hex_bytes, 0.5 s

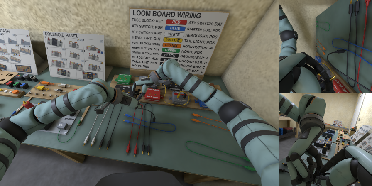R -16 407 328, -33 78 -54, -94 -23 24, 0, tips 13 30 105, 13 49 106, 5 37 56. L -17 429 319, 24 77 59, -93 0 37, 2, tips 15 -26 91, 16 -44 92, 5 -38 52. Base. Head -3 43. Camera 543, 0 75 67, 100 0 0

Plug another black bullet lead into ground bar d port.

800800800800800800FE28008008008008008008018047DF800800800800800800E027FF8A78187E874182F80080781A800800800800800
